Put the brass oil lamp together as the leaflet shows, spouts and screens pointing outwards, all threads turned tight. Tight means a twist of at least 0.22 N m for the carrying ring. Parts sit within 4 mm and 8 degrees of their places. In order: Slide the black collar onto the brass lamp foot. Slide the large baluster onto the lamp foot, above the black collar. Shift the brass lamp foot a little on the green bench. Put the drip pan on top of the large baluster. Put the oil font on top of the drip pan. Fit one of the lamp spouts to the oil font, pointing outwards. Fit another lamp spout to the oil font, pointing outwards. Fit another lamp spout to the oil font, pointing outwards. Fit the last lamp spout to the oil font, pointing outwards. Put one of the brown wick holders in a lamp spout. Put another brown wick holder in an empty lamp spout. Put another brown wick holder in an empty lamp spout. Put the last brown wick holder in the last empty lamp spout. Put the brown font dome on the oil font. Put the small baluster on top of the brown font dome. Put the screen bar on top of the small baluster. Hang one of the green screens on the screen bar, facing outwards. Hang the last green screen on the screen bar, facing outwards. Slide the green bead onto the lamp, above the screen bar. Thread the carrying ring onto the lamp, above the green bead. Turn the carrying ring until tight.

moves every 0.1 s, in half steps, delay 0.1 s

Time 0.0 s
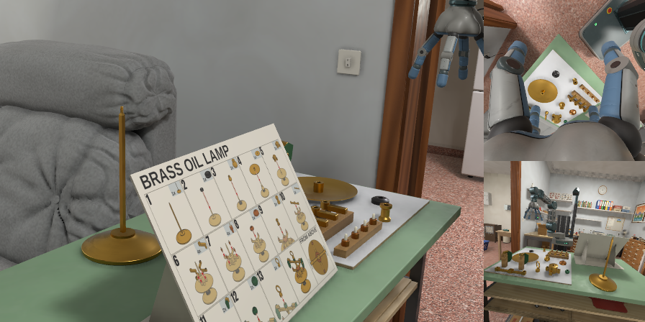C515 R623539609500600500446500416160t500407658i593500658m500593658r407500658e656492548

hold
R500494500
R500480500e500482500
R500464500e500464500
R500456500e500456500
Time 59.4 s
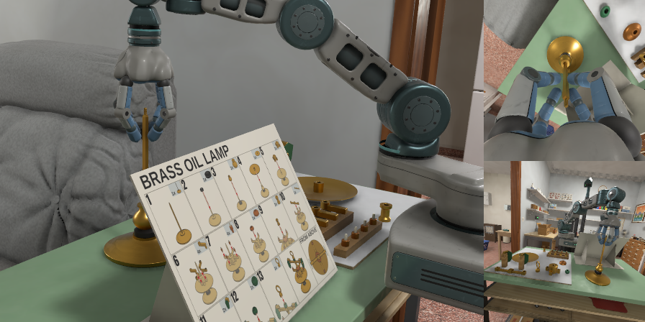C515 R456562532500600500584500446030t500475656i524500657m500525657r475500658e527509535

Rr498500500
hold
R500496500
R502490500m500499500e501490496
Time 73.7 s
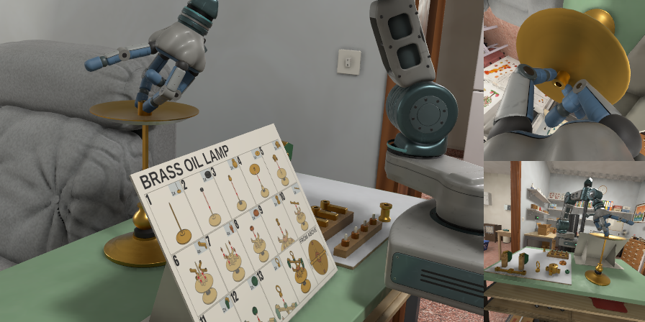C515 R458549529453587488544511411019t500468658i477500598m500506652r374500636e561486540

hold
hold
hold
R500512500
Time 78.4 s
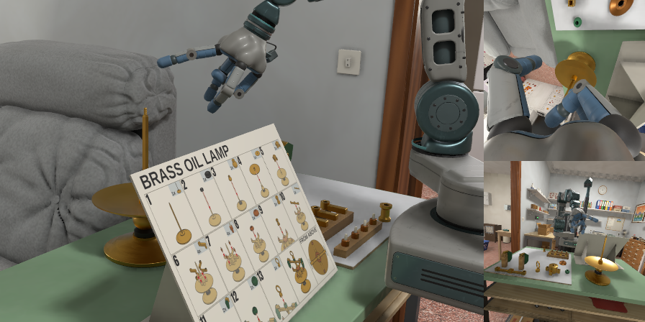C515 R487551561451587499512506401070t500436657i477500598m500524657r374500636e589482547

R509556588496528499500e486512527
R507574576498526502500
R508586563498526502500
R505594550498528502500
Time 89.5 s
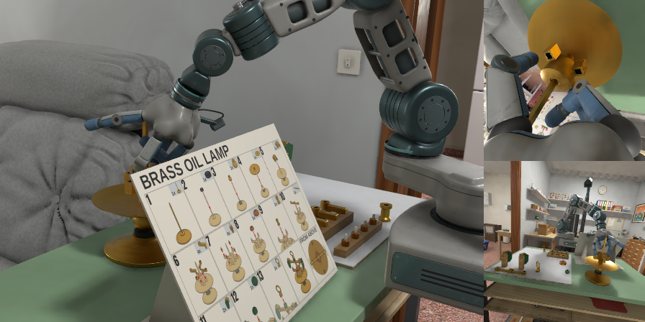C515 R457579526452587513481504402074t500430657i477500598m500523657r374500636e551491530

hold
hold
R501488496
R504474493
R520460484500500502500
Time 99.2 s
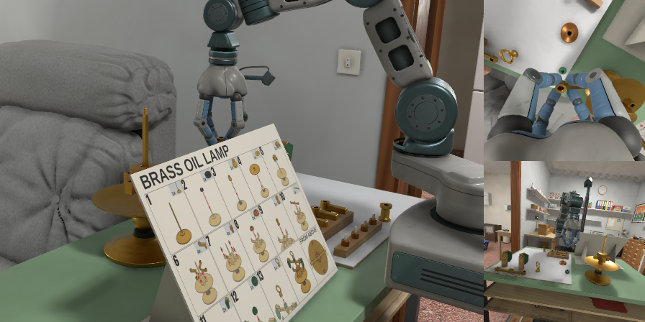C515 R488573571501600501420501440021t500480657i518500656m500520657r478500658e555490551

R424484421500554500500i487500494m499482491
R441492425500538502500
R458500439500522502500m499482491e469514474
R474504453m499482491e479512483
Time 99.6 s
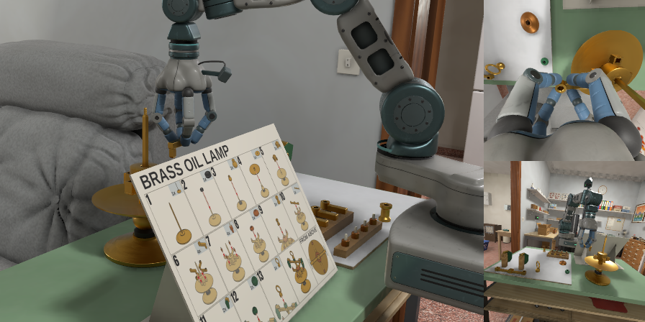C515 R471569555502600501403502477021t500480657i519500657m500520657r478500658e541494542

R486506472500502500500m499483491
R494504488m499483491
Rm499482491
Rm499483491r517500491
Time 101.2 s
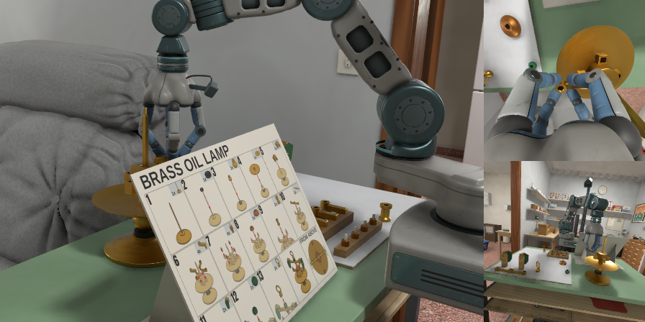C515 R468575548500600500402500482021t500480657i519500657m500520657r478500657e538496541

R500510500m498483491
R502510500i486500493m498483491
R502510500m498483491
R502510500m498483491
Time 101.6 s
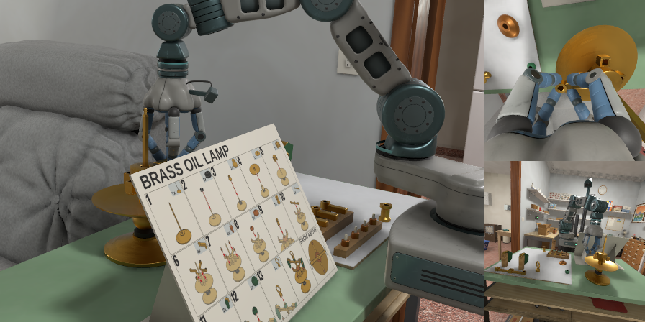C515 R468578548500600500402500482021t500480657i519500657m500520657r478500657e537496541

R502508500m498483491
Rm498483491
R500500500m498483491
Rm498483491
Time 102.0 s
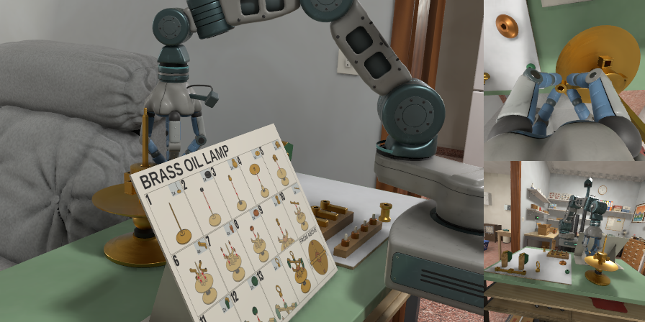C515 R468579548500600500402500482021t500480657i519500657m500520657r478500657e537497541

Ri487500493m498483491r516500492
Rt500504498i494500497m499492496r508500497
Rt500499500i501500500m500501500r499500500
Rt500498500i502500500m500502500r498500500
Rt500496500i504500500m500504500r496500500
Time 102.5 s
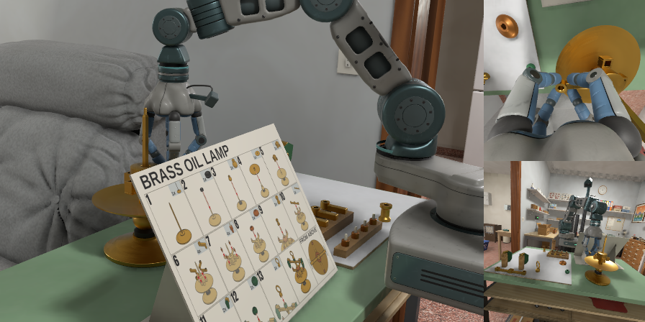C515 R468579548500600500402500482025t500478657i521500657m500522658r476500658e537497541

Rt500493500i507500500m500506500r494500500
Ri508500500m500507500
Ri505500500m500504500r498500500
hold
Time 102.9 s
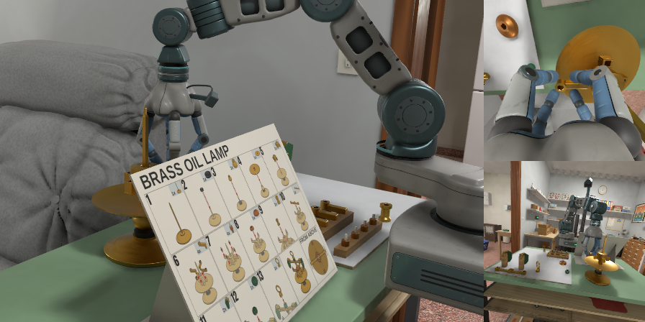C515 R468579548500600500402500482037t500472657i528500657m500528658r471500658e537497541

R500492500
R500478500
R512464511500498500500
R529458527500494500500
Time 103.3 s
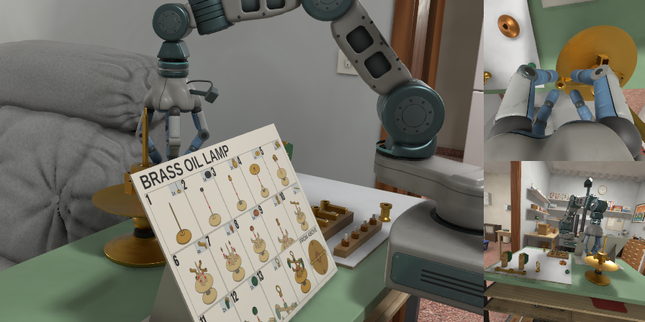C515 R468576548500600500402500482038t500472657i529500657m500529658r471500658e538496541

R557468546500478500500
R583488560500456500500
R601504560500436500500
R611514552500424498500
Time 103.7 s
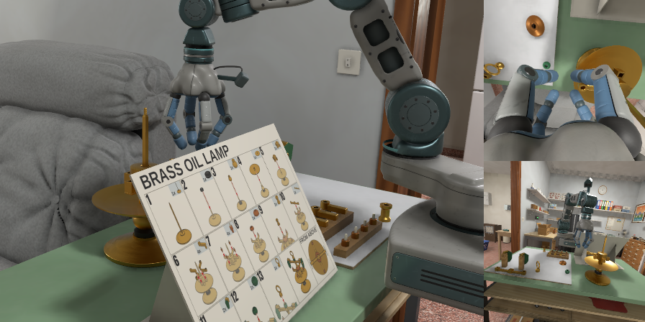C515 R485572560500600500412500453038t500472657i529500657m500529658r472500658e554490547

R615520536500418498500
R617524525500416498500
R618530513500416498500
R619536500500416500500
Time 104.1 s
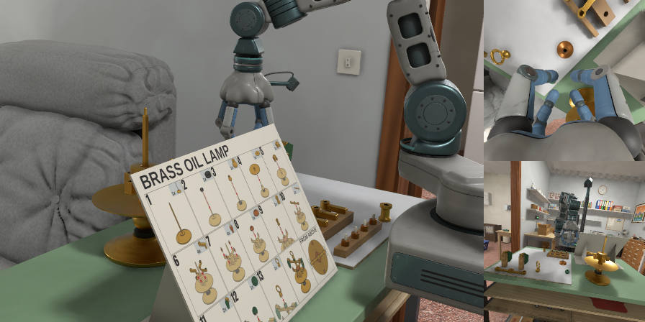C515 R507576566500600501448500414038t500472657i529500657m500529658r472500658e569486549

R614542487498418500500
R608548477498420498500
R590554473500434498500
R569558475500454500500
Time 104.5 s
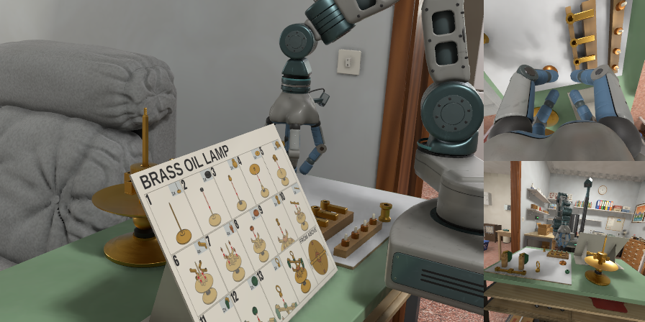C515 R531586563500600500506500400038t500472657i529500657m500529658r472500658e588482548

R545554482500474500500
R523544489500490498500
R508526494500496498500
R500510498
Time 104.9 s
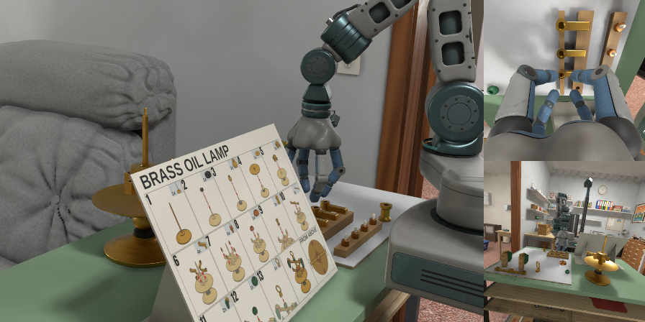C515 R539597560500600500523500403038t500472657i529500657m500529658r472500658e591482548

hold
hold
R500502500
R500512500
R502526500500502500500
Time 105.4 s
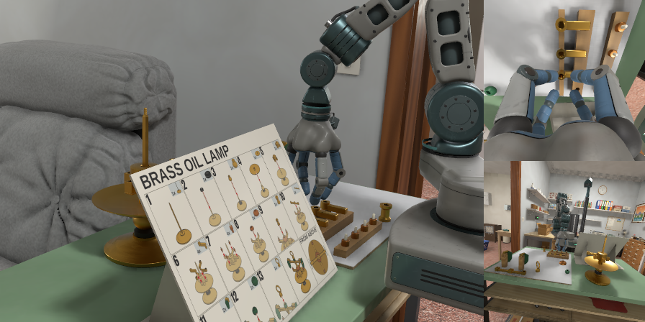C515 R539598560500600500524500403038t500472657i529500657m500529658r472500658e590483548

R500542500
R500550500e467518511
R500542500e471518510
R502528500
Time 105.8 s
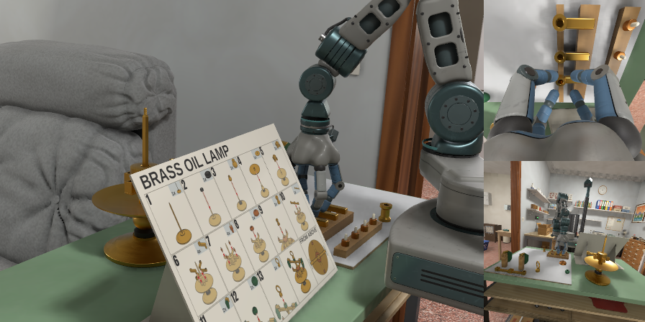C515 R539606560501600500523500403038t500472657i529500657m500529658r472500658e584485550

R500514500500500502500
hold
hold
hold
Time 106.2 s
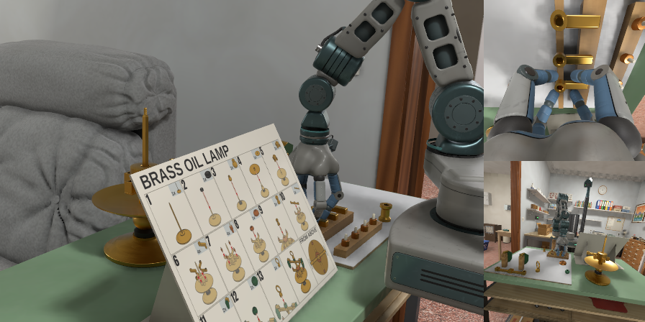C515 R539610560500600500523500403038t500472657i529500657m500529657r472500658e581486551

Rt500504500i496500500m500495500r505500500
hold
Rt500504500i496500500m500495500r505500500
Rt500504500i496500500m500495500r505500500
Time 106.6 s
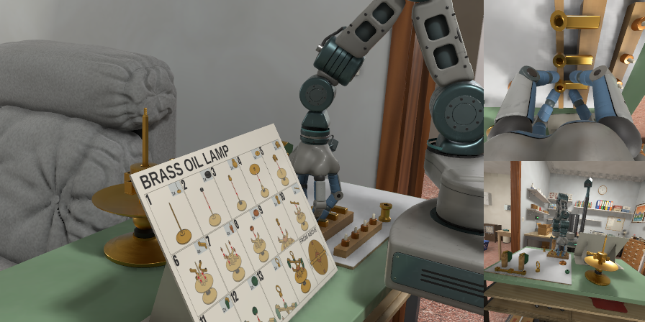C515 R539610560500600500523500403030t500475657i525500657m500524657r476500658e581486551

Rt500504500i496500500m500495500r506500500
Rt500499500i496500500m500495500r503500500
Rt500499500i496500500m500500499r500500499
Rt500503499i497500499m500496498r506500498
Rt500508497i491500496m500489495r512500495
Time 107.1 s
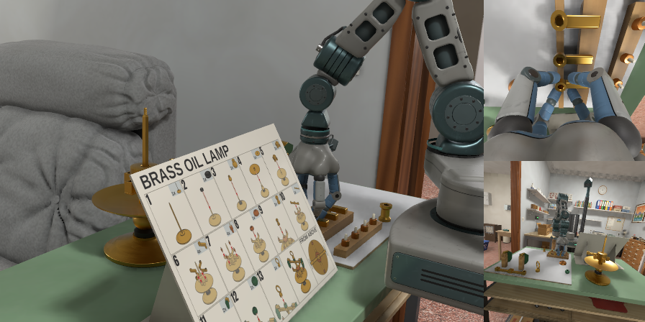C515 R539609560500600500523500403026t500476658i522500658m500521658r478500658e581486551

Rt500512495i485500492m500483492r518500491
Ri484500492m500483492r518500491
R502492498
R502482498
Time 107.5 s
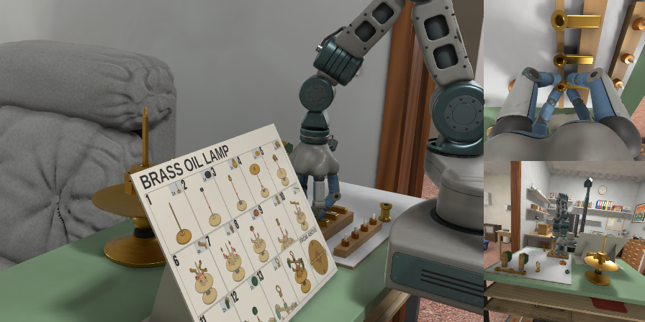C515 R539609560500600500523500403021t500478657i520500657m500519657r480500657e581486551

R502472500
R500466500
R500452500500504500500
R496434501500512500500
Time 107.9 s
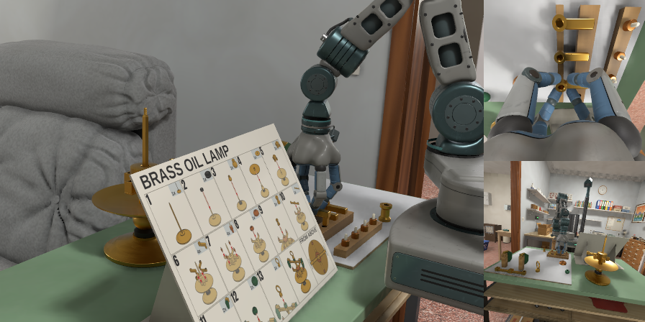C515 R539603560500600500523500403021t500479657i520500657m500519657r480500657e586484550

R489412502500530498500
R479400501500550498500
R471402502498568500500
R465412500498580500500
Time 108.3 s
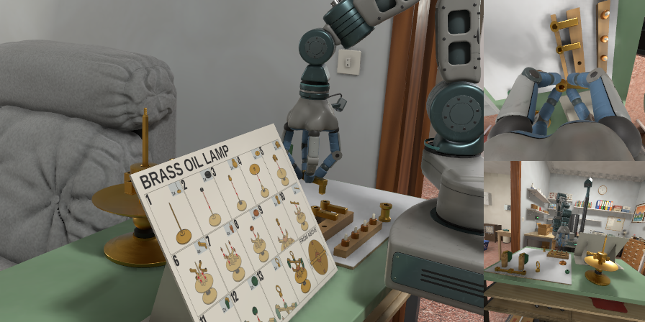C515 R537584560500600501495501400021t500479657i520500657m500519657r480500657e596482547

R459422501500584498500
R451428499500584498500
R442434495500584500500
R434442491500584500500
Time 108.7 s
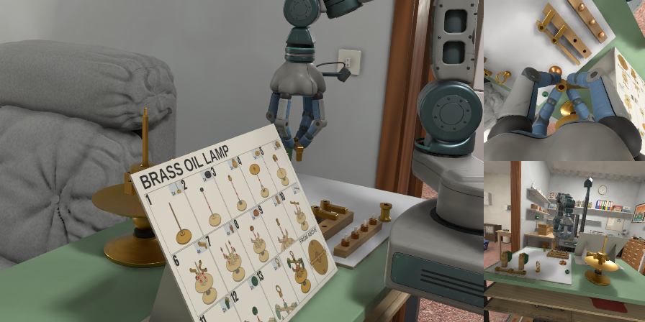C515 R528567560500600501438501421021t500479657i520500657m500519657r480500657e596481546

R427452486500584500500
R424460481500584500500
R423468476500584500500
R423476470498584500500
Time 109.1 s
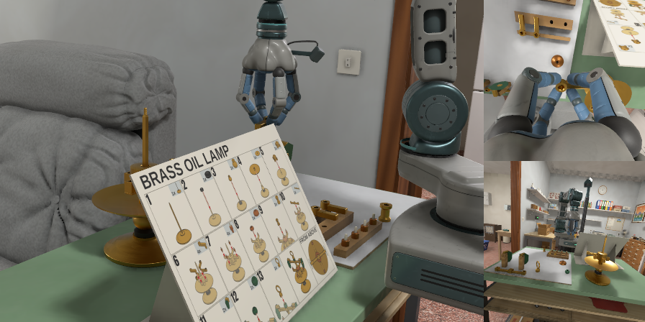C515 R512557557501600501404501473021t500479657i520500657m500519657r480500657e584481545

R422484464498584500500e428510494
R423490460500584500500e430512492
R429498453500584500500
R431504450500584500500
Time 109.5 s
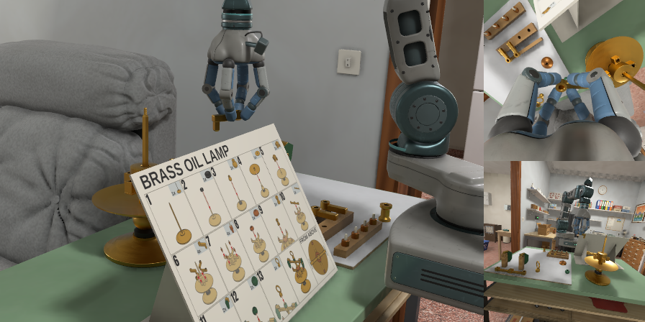C515 R496554548502600499406502535021t500479657i520500657m500519657r480500657e568483543

R435510444500584502500m501485492
R438516441500582502500m501485492
R441526433500582502500m501485492
R445536428500578500500i486500493m501485493
